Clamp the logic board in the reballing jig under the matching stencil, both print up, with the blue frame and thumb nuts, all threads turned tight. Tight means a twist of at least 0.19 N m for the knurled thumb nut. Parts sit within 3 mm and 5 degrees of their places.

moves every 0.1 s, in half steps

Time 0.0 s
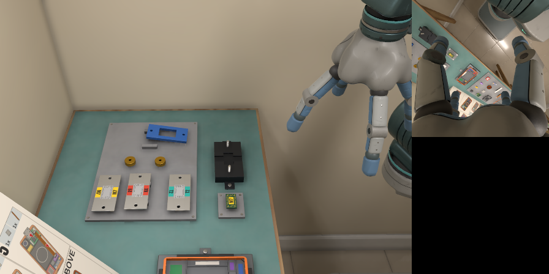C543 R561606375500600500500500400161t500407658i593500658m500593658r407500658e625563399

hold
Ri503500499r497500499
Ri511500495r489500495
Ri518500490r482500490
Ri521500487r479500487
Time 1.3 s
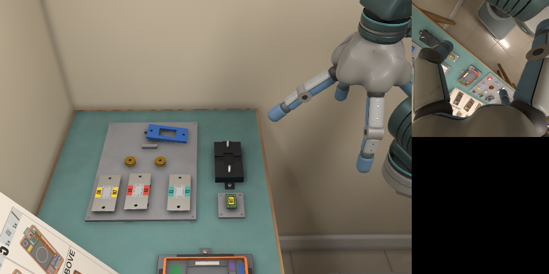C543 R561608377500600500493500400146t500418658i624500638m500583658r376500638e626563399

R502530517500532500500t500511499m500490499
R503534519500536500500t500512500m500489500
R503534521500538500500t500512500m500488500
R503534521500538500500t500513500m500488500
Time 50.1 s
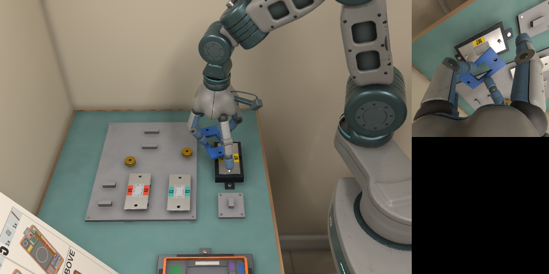C543 R508672438497600501405498469032t500475657i599500655m500526658r402500656e564563421

R532500480498536496500
R532500480498536496500
R527504482498530496500
R521510488499522498500e512502501
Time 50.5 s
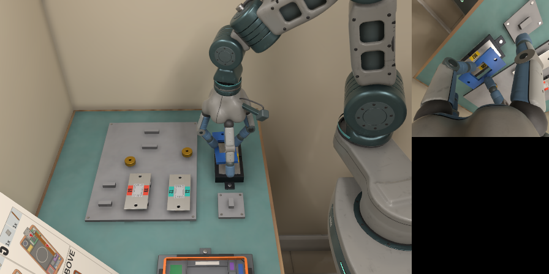C543 R514672434500600500400500494032t500475657i599500655m500526658r402500656e568561419

R514510493499514498500
R508506498
hold
hold
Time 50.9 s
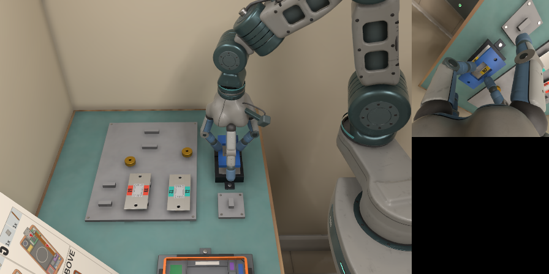C543 R516674433500600500400500500032t500475657i599500655m500526658r402500656e569562420

hold
R500500500500498500500
R500504500
R501506502
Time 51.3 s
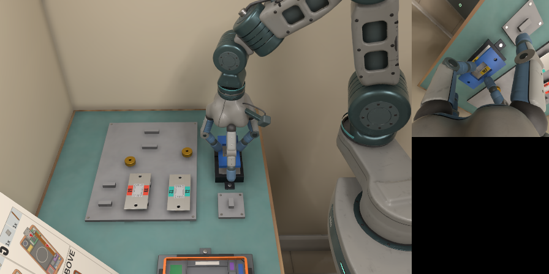C543 R516674433500600500400500499032t500475657i599500655m500526658r402500656e569562420

R501508502
R500512500
R500516500
R500518500
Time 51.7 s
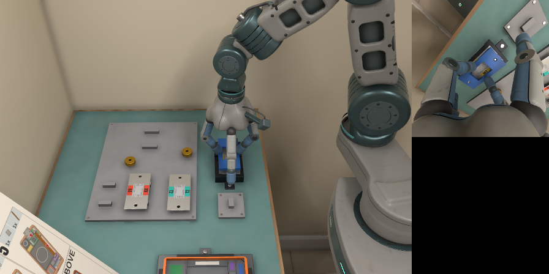C543 R516677433500600500400500499032t500475657i599500655m500526658r402500656e567562420

R500520500
hold
R499504498
hold
hold
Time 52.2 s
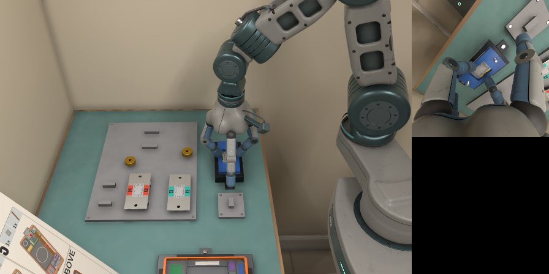C543 R516679433500600500400500499032t500475657i599500655m500526658r402500656e565563421

R500502500t500506498i503500498m500491496r498500499
Rt500501499i511500493m500497498r488500493
Rt500495500i521500486m500504500r482500489
Rt500493500i519500486m500507500r481500488
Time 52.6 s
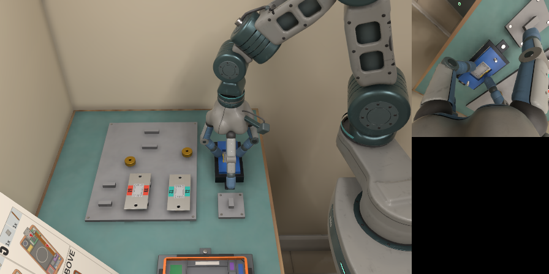C543 R516679433500600500400500499034t500473657i614500647m500526657r389500648e565563421

Rt500492501i514500489m500508501r484500488
R500500500i507500494m500508501
Rt500499500m500503500
hold
Rm500499500r499500499
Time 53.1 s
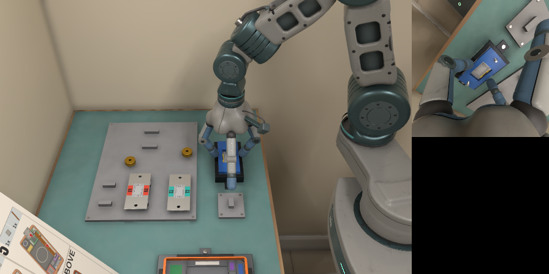C543 R516680433500600500400500499047t500467658i624500638m500533657r376500639e565563421

hold
R500492500
R500478500
R500466500
R500462500
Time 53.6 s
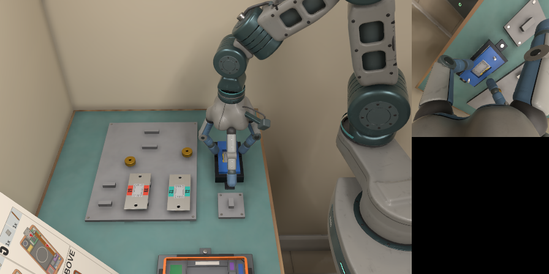C543 R516676433500600500400500499047t500467658i624500638m500533657r376500638e568562420

R500468500
hold
hold
hold
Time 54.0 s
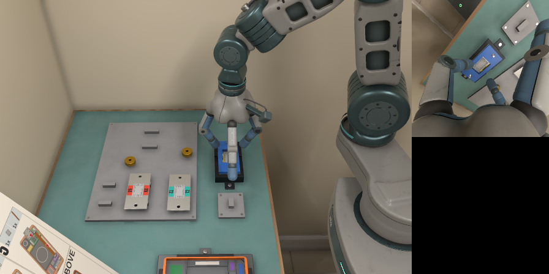C543 R516672433500600500400500499047t500467658i624500638m500533657r376500638e570561419

Rt500497501i499500501m500503501r501500501
Rt500483505i492500507m500517505r508500507
Rt500461505i481500514m500538505r519500514
Rt500449499i474500516m500550500r526500516
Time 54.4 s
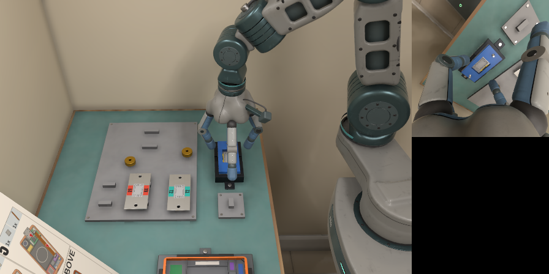C543 R516672433500600500400500499082t500448663i616500645m500549662r384500645e570561419

Rt500461496i477500513m500544496r523500513
Rt500477495
Rt500491497m500513496
hold
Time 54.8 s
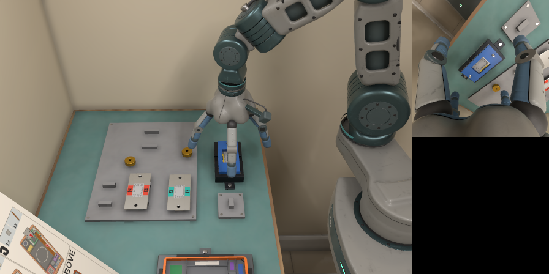C543 R516672433500600500400500499161t500408658i595500657m500592659r406500657e570561419

Rr501500500
R496498500500496500500t500511500i488500500m500489500r512500500
R488498499500494500500t500512500i488500500m500488500r512500500
R482500500500490500500t500511500i489500500m500489500r511500500
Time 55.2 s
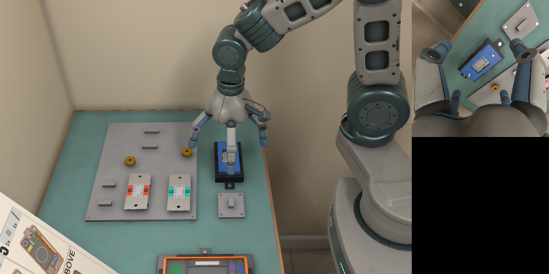C543 R515671433500600500400500497150t500416658i585500658m500585658r415500658e570561419

R477500498500484500500t500511499i490500499m500490499r510500499
R470500499500482500500t500511500i489500500m500490500r510500500
R466500499500480500500t500511500i489500500m500489500r510500500
R464500500500478500500t500512500i489500500m500489500r511500500
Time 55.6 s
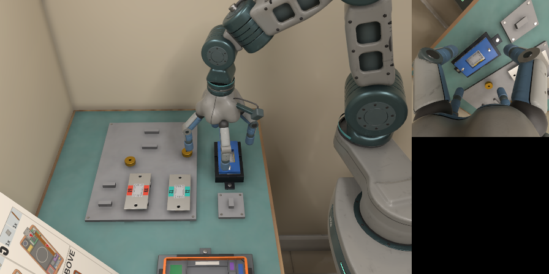C543 R509671433501600500401501485124t500430658i573500658m500573658r427500658e565562420

R466498499500478500500t500512500i489500500m500489500r511500500
R466498499500478500500t500512500i489500500m500489500r511500500
R465498497500478500500t500512500i489500500m500489500r511500500
R463498498501480502500t500512500i489500500m500489500r511500500
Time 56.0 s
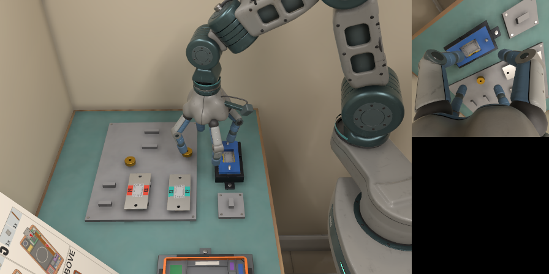C543 R502671433501600500405501469096t500445658i560500658m500560658r440500658e559564420

R466498499501480502500t500512500i488500500m500489500r511500500
R466500499500478500500t500512500i488500500m500488500r512500500
R466500499500478500500t500512500i488500500m500488500r512500500
R463500498500478500500t500513500i487500500m500487500r513500500
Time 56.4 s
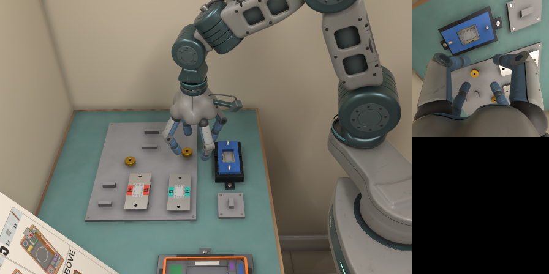C543 R495671433501600500411501455067t500460658i546500658m500546658r453500658e553566420

R465498497500478500500t500512500i487500500m500487500r513500500
R464498500501480502500t500506500i487500500m500487500r514500500
R464498500501480502500t500504498i494500498m500494498r506500498
R466498499500478500500t500512495i483500493m500483493r517500493
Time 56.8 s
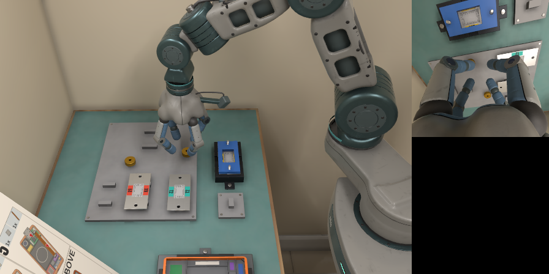C543 R487671433500600500419500441042t500471657i532500658m500532658r468500658e547568420

R466500499500478500500t500503499i494500498m500494498r506500498
R465500497500478500500t500508498i485500495m500485495r515500495
R465500497500478500500t500512494i479500490m500479490r521500490
R464498500501480502500t500498501i502500502m500502502r498500502
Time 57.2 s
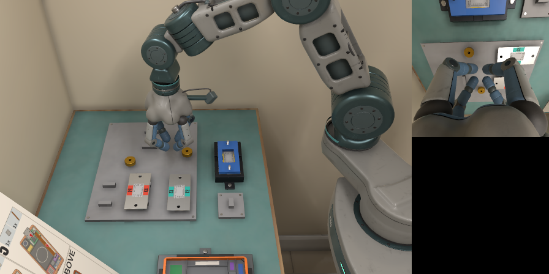C543 R480671432501600500429501429014t500483653i515500651m500515651r485500651e541571420

R464498500501480502500t500489504i513500506m500513506r487500506
R466498499500478500500
R465500497500478500500
R466500499500478500500r497500501
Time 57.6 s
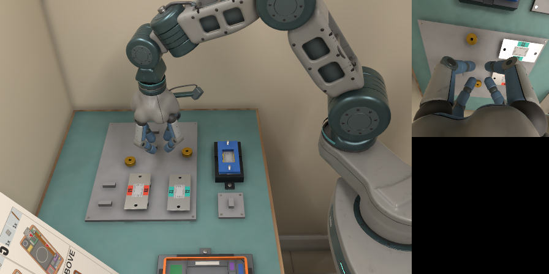C543 R473670432501600500441500419036t500472657i527500657m500527657r473500657e536573420

R466498499501478502500
R464498500501480502500e479520502
R463498498500480500500
R466500499500478500500
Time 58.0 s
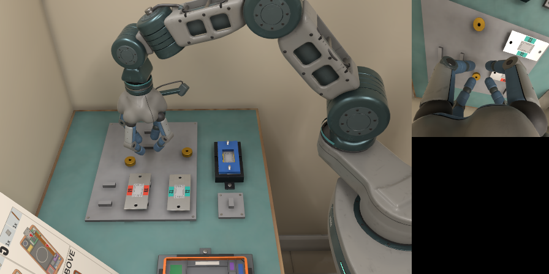C543 R466670432501600500454500411037t500472657i528500657m500528657r472500657e531577420

R465500497498478501500
R465500497499478503500
R464500500501478502500
R466506499500480500500
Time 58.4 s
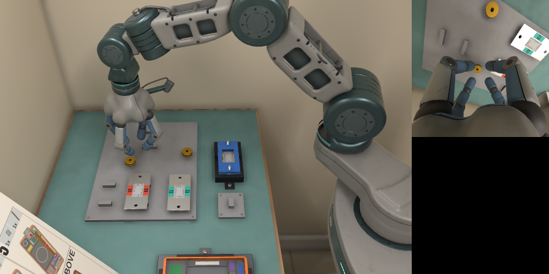C543 R458670432500600500469500405037t500472657i528500657m500528657r472500657e525581419

R470514499500484500500
R479518499500488500500
R491518500
R497514499501498502500
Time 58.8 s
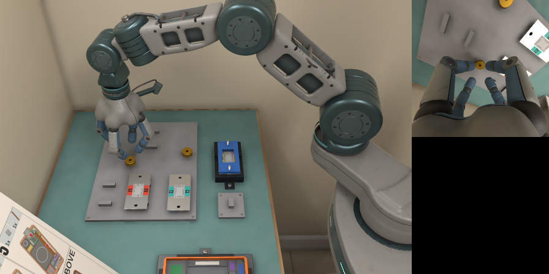C543 R454673432501600499478500402037t500472657i528500657m500528657r472500657e520585419

R500508500
hold
hold
hold
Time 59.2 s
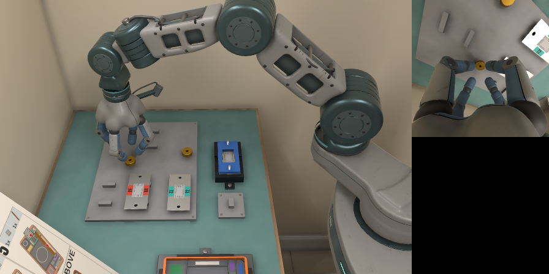C543 R454674432500600500478500402037t500472657i528500657m500528657r472500657e520585419

R500514500
R501530502
R501542502
R500540500
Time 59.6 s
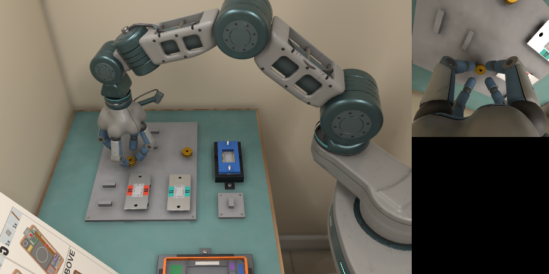C543 R454681432500600500478500402037t500472657i528500657m500528657r472500657e519587419

R500532500
R502522499
R500510500
R500502500
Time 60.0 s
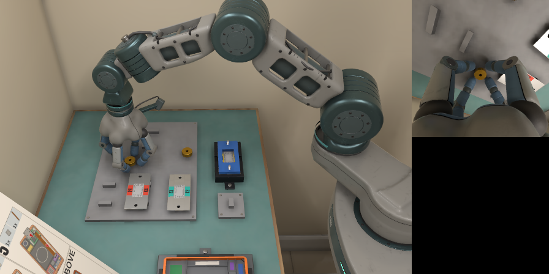C543 R454685432500600500478500402037t500472657i528500657m500528657r472500657e518588420

hold
hold
Rt500511500i489500500m500489500r511500500
Rt500501500i497500499m500497499r503500499
Rt500505498i492500497m500492497r508500497
